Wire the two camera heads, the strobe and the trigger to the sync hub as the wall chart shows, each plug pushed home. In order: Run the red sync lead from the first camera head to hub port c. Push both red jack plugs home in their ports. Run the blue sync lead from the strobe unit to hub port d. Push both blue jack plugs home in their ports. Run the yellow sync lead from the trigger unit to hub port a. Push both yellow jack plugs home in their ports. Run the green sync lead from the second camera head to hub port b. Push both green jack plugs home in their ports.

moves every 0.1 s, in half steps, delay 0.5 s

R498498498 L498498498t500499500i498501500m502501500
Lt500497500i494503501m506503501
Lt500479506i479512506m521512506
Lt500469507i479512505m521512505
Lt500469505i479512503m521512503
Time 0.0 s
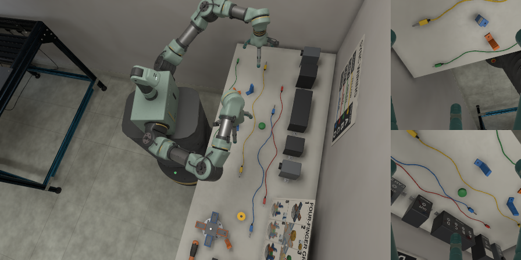C567 R494784362500600500507500600142t500418647i571541647m429541647e465747302 L529787464500600500493500400142t500582647i571459647m429459647e469740500

L496496500t500465499i479512501m521512501
Lt500463493i479512499m521512499
Lt500463487i480512497m520512497
Lt500466482i482511496m518511496
Lt500470478i487508496m513508496
Lt500475476
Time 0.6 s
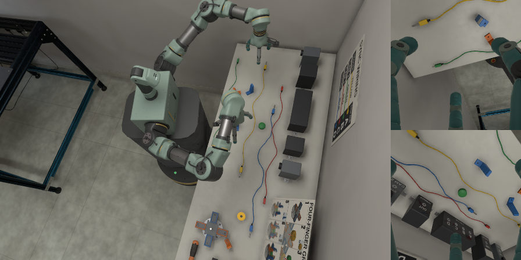C567 R494784362500600500507500600142t500418647i571541647m429541647e465747302 L529787464500600500493500400093t500552653i549472652m451472652e469740500

Lt500480478
Lt500485481
Lt500492484
Lt500497491
Lt500500495
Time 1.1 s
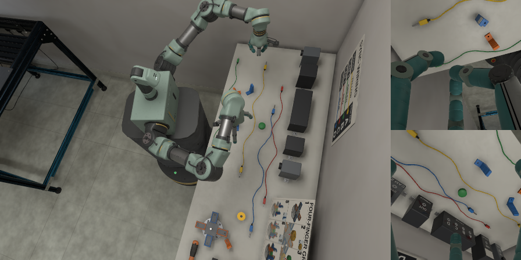C567 R494784362500600500507500600142t500418647i571541647m429541647e465747302 L529787464500600500493500400018t500495633i520489648m480489648e469740500

Lt500501496
L496496498t500500496
hold
L494496499t500500499
hold
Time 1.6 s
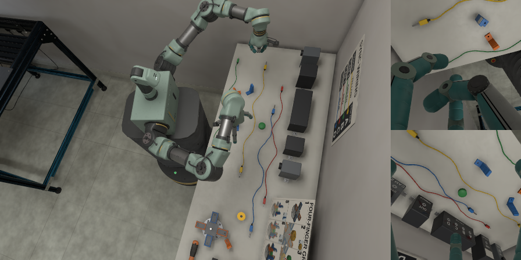C567 R494784362500600500507500600142t500418647i571541647m429541647e465747302 L529787464500600500493500400028t500472604i517491647m483491647e469740500

L496496498t500500501
hold
hold
Rt500502499i498499499m502499499 Lt500500502
Rt500510503i488493504m512493504
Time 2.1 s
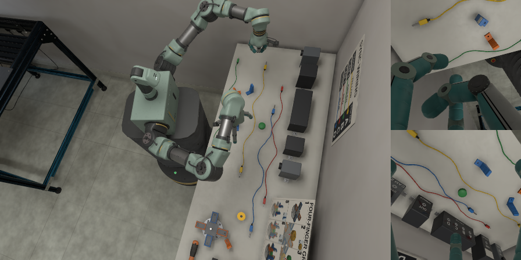C567 R494784362500600500507500600142t500418647i571541647m429541647e465747302 L529787464500600500493500400028t500472599i517491647m483491647e469740500

Rt500531508i479488506m521488506 Lt500499502
Rt500531506i479488504m521488504
Rt500533503i479488503m521488503
Rt500537495i479488500m521488500
Rt500537490i479488498m521488498
Rt500536485i479488497m521488497
Rt500532479i483491495m517491495
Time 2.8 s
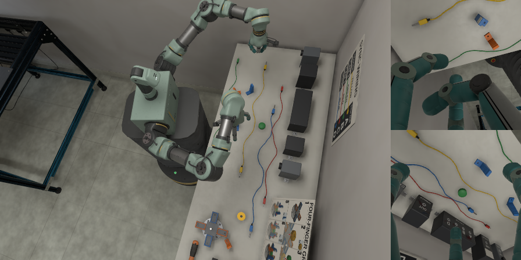C567 R494784362500600500507500600111t500439653i556532651m444532651e465747302 L529787464500600500493500400028t500472602i517491647m483491647e469740500

Rt500528475i489494496m511494496
Rt500523475
Rt500517479
Rt500509482
Rt500504490
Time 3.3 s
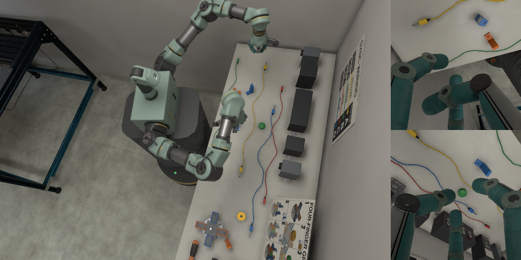C567 R494784362500600500507500600024t500496641i525514650m475514650e465747302 L529787464500600500493500400029t500471602i517491647m483491647e469740500

Rt500501494
R496498500t500500495
R494496499
hold
hold
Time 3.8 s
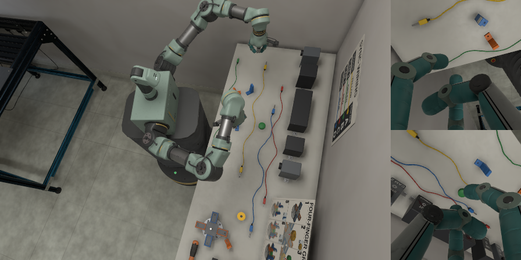C567 R494784362500600500507500600028t500527606i517510647m483510647e465747302 L529787464500600500493500400029t500471602i517491647m483491647e469740500

hold
Rt500500501 B500501499
B500506489
Rt500500502 B501515472
B502522459
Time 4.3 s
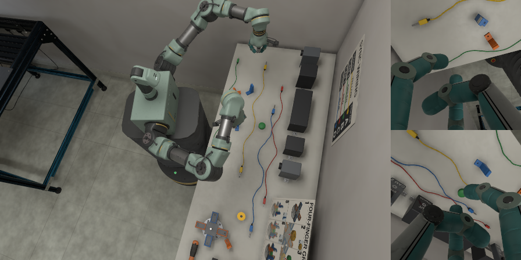C567 R493784362500600500507500600029t500528599i517510647m483510647e465747302 L529787464500600500493500400029t500471602i517491647m483491647e469740500

Rt500500502 B502523458
B501517469
hold
hold
hold
hold
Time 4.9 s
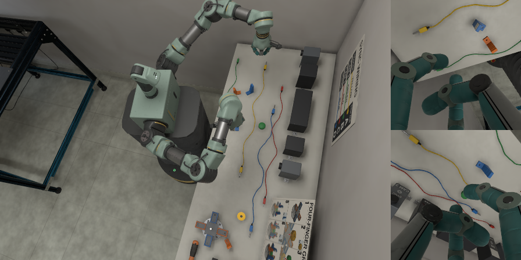C567 R491784359500600500514500599029t500528601i517510647m483510647e458747302 L533787459500600500486500401029t500471602i517491647m483491647e477740500

hold
hold
hold
hold
hold
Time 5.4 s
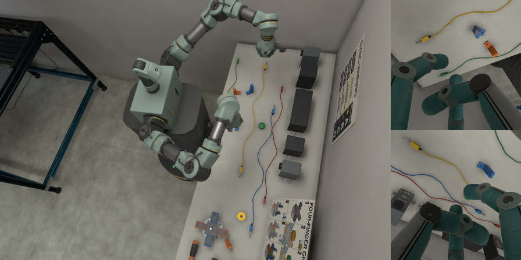C567 R489784358500600500520500598029t500528602i517510647m483510647e453747302 L537787455500600500480500402029t500471602i517491647m483491647e482740499

R500502492 L499500496498492500500
R502508485498498500500 L503506495496484501500
R510518473494494501500 L507516496494468499500
R515526461492492502500 L513524493492454500500
R521536450490490500500 L517534492487438499500
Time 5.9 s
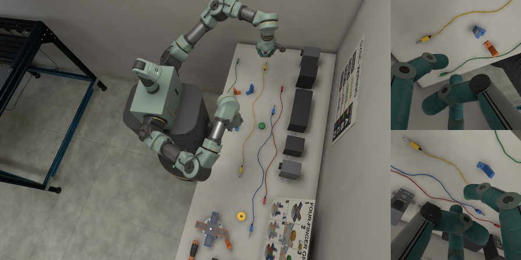C567 R489784359500600500520500598029t500528603i517510647m483510647e453747303 L537787456500600500481500402029t500471602i517491647m483491647e482740499

R524542440488488501500 L520540489485428498500
R527548436486488501500 L520542489484420496500
R529548433486486501500 L520544489484418494500
R526548432486486501500 L520544489486416493500
R528548431485486499500 L520546489485416491500
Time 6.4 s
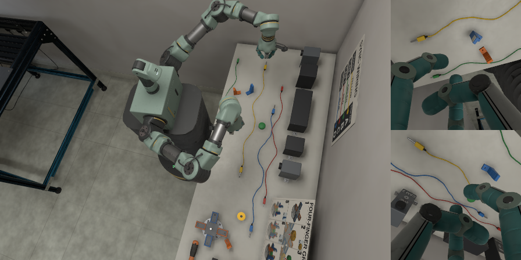C567 R491786355499600498517503598029t500528603i517510647m483510647e452747301 L539789455500600497496497400029t500471602i517491647m483491647e483743500

R526548432485488499500 L520544489487416489500
R528550431485488499500 L518546489488416486500
R527550434484486500500 L518544487490418486500
R527548434485486499500 L516544488490418484500
R527548434485486498500 L516544488492416483500
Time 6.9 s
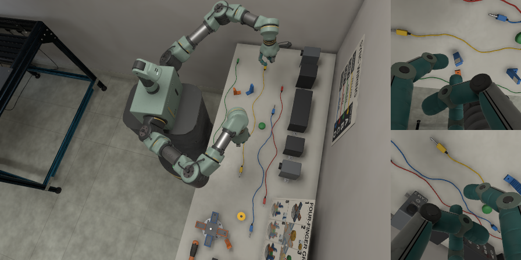C567 R497796341498599488508512599029t500528602i517510647m483510647e451750298 L544799453507599488550486414029t500471602i517491647m483491647e486752504

R526548432485486498500 L516546488496416483500
R525550434485486498500 L515546486498416484500
R525548434485488498500 L513546485500416484500
R525550434485488498500 L513546485502416483500
R524548432485488498500 L513544485504416483500
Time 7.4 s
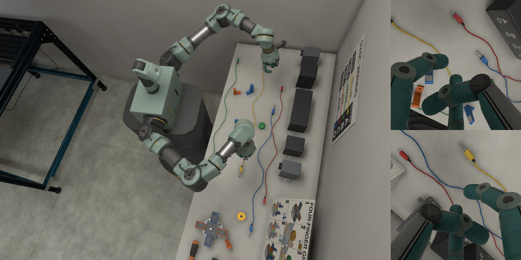C567 R504807327500597478498522597029t500528602i517510647m483510647e450754295 L549809450524597489587474459029t500471602i517491647m483491647e487761508

R524548432485486498500 L513546485506416484500
R525548434487486497500 L513544485508416484500
R525548434487486497500 L515546484509418485500
R523550435487486497500 L515546484511418487500
R523552437484488496500 L515550484512420489500e530524377
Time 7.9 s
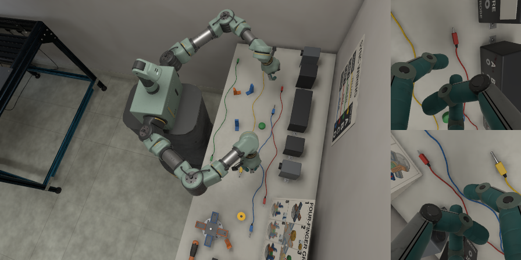C567 R510818312503595468489533594029t500528603i517510647m483510647e449759292 L553819448537593507591462517029t500471602i517491647m483491647e491765502

R523554441486488495500 L515552484514424490500e522530373
R522556449489490497500 L515552486512436491500
R519554458491492496500 L514550488509450494500
R514546474493494498500 L511544493505466497500
R509534485 L506536499504480499500
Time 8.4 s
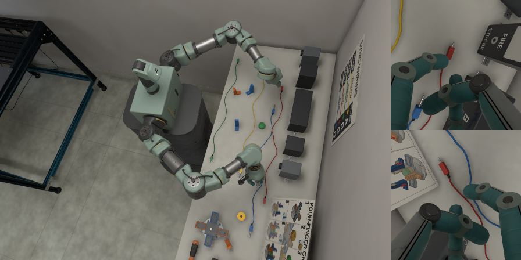C567 R516829298508591459481542589029t500528603i517510647m483510647e449766289 L556830446534587535561452562029t500471602i517491647m483491647e498769484

R503518497 L502520501
L499510502
L499500502
hold
hold
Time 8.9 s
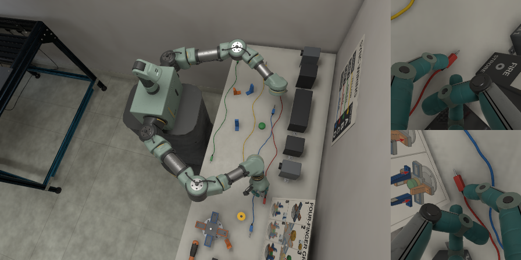C567 R521841287513587453476549584029t500528602i517510647m483510647e449774288 L559841443517583554526444578029t500471602i517491647m483491647e501776462

hold
hold
R499496504 L499498504
hold
hold
hold
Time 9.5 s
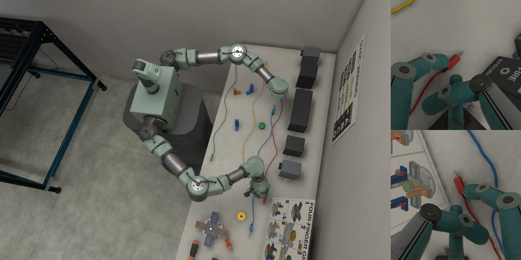C567 R522844286514587452475550583029t500528602i517510647m483510647e449775288 L560844443516582555523443579029t500471602i517491647m483491647e502779459

hold
R507506486500498500500 L501502506500498498500
R513518470500496500500 L506506509
R517530461500494500500 L511510510500496498500
R516536463 L513514509500496500500
R511538477 L515518511500496500500
R504536491498500499500 L515520511500496498500
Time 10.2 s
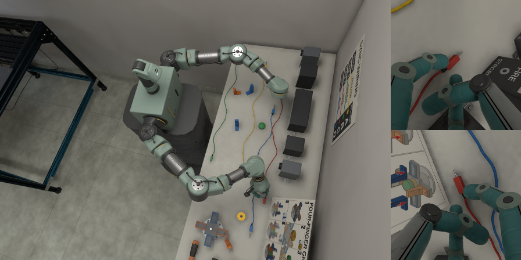C567 R522844286514587452475550583029t500528602i517510647m483510647e450775288 L560844443516582555523443578029t500471602i517491647m483491647e502779459

R495524503498512499500 L513522511500496498500
R488512509500526498500 L509522510500496498500
R483504514500538500500 L506520507
R481500515500544500500 L501520504
R480498517500546500500 L499518502
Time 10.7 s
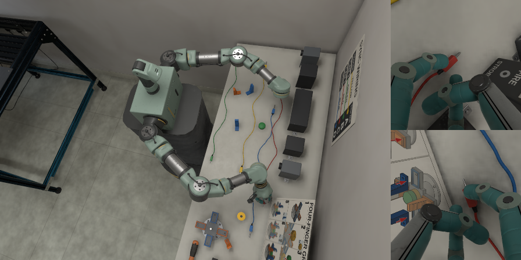C567 R525850279515587453473549583029t500528603i517510647m483510647e450780288 L563847445515582556521443579029t500471602i517491647m483491647e502782457

R477496516500548500500 L497514503
R477496516500548500500 L497510503
R479496515500546500500 L497508503
R486500512498536500500 L497508503
R494502508498524500500
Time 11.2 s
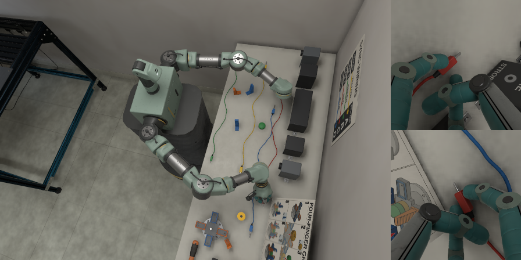C567 R523854281507587451488550586028t500528603i516509647m483510647e453783291 L565852446514582556519443580029t500471602i517491647m483491647e501787454

R500504502 L497504503
R504504501 Li500499499m500499499
Li500498499m500498499
Li500496500m499497500
Ri500502501m498501501 Li501495501m499496501
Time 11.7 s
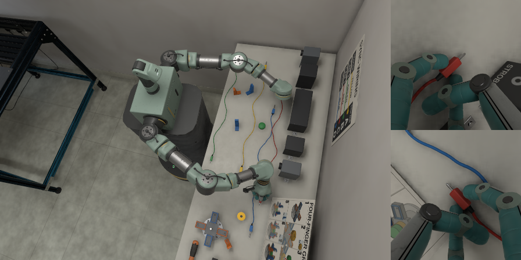C567 R519854283490587451517550585028t500528602i516509647m483510647e458783296 L566855446514582556519443580029t500471602i517491647m483491647e501789453

Ri500503501m497502502 L496500501i501494502m499495502
Ri500504501m496503502 Li502494503m499495503
Ri500505501m495503502
R500498500i501506501m495504502 L496500501499498502500
R500494498 L496496501499494502500
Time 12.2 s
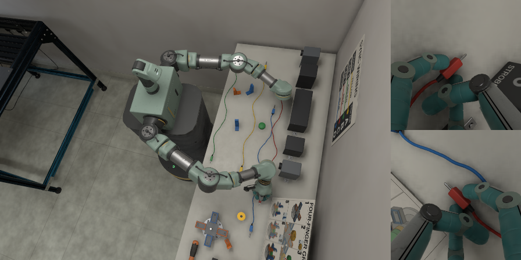C567 R519855284487586451522550584027t500528603i517508646m485509646e460784298 L566855446514582556519443580028t500471602i516491645m484491646e501789453

R500492498 L496494501
R498492499 L496494501500496500500
Ri500497500m503498499 L496494501
Ri500493499m506496497 Li500503499m499503499
R498496500i500494499m505497498 Li500505497m498505497
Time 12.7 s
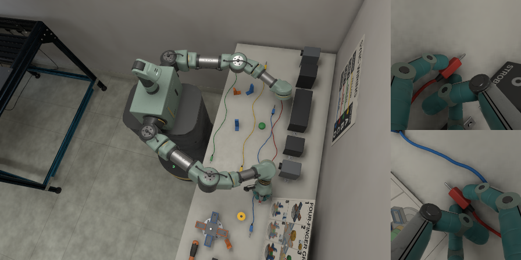C567 R519855283487586451522550584028t500528603i516510647m483509647e460784299 L566855446514582556518442580028t500471602i516490647m484490647e501789453

R498498500i499499500m501499500 L497498503i499506497
Ri499502500m498501501 Li500501500m500500499
Li500498501m500498501
Ri500501500 L495498503
hold
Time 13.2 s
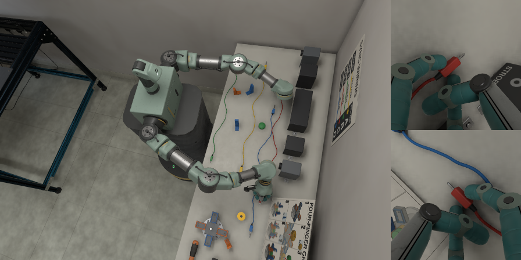C567 R519854283487586451521550584029t500528602i517510647m483510647e460784298 L566854446512582556517443580030t500471602i517488648m484488648e501789451

L495498503
Lm501500500
hold
hold
L494496501
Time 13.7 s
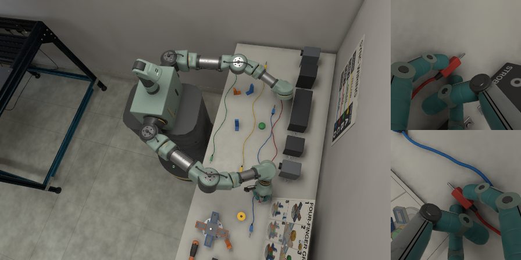C567 R519855283488586451521550584028t500528602i516509647m484509647e460784298 L566854446512582556517443580029t500471602i516491646m483491646e501789451

L492496502
hold
hold
hold
hold
hold
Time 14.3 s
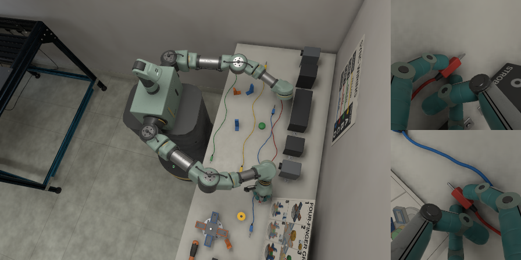C567 R519855283488586451521550584028t500528603i516509647m484509647e460784298 L566855446512582556517443580028t500471602i516491646m483491646e501789451

Li494503500m506503500
hold
Li495503500m505503500
Li496502500m504502500
Li494503499m506503499
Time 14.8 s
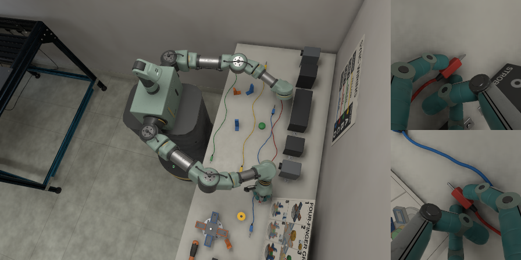C567 R519855283488586451521550584028t500528603i516509647m484509647e460784298 L565854446512582556517443580028t500471602i516491646m484491646e501789452

Li492503498m509503498
Li490503497m510503497
Li489502496m512502496
Li487501494m513501494
hold
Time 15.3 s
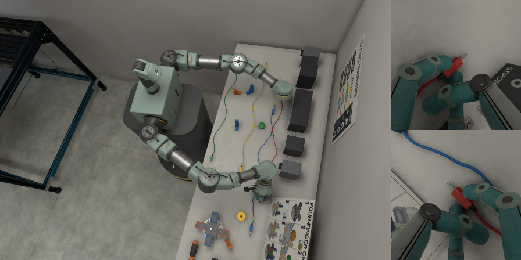C567 R519855283488586451521550584028t500528602i516509647m484509647e460784298 L565854446512582556517443580022t500471602i512494647m487494647e501789452

hold
hold
hold
Ri494497500m506496500
hold
Ri495497500
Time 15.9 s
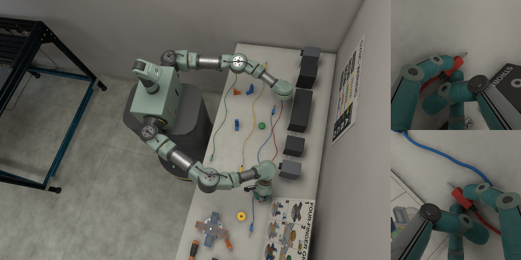C567 R519855283488586451521550584028t500528602i516509647m484509647e460784298 L565854446512582556517443580019t500471602i512495648m489495648e501789452

Ri496498499m504498499
Ri494497498m507498498
Ri492497498m509498498
Ri490497497m510498497
Ri488498495m511499495
Ri487499494m512499494
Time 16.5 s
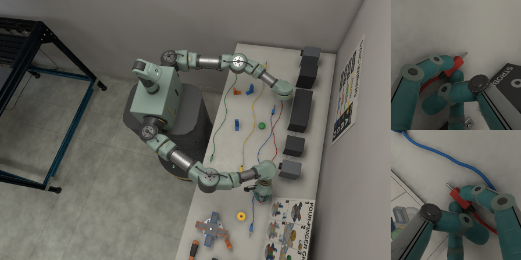C567 R519855283488586451521550584022t500528602i513507647m487506647e460784298 L565854446512582556517443580020t500471602i512495648m489495648e501789452

hold
hold
R497488503 L497490503
R497478503 L497480503
R497458503 L495460503
